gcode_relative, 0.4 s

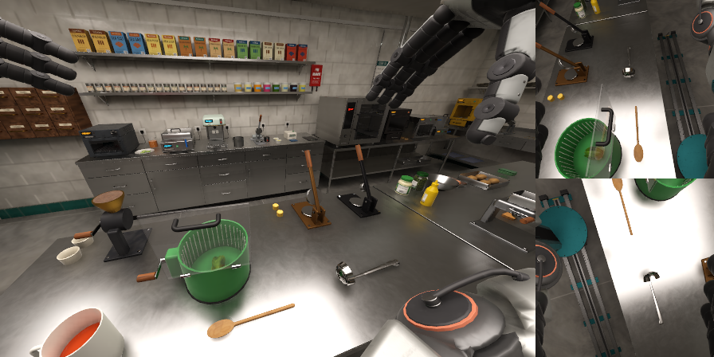R 214 -350 676, 26 15 -95, 86 -50 15, 126, tips 0 -75 145, 23 74 147, 0 74 147, -23 74 147. L 429 43 698, -18 -83 -53, -90 35 -26, 126, tips 0 76 145, 23 -74 147, 0 -74 147, -23 -74 147. Base. Camera 127 -51 696, 73 -51 -45, -57 -82 0

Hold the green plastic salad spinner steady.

M100 (base) 25.9 77.7 -8.3
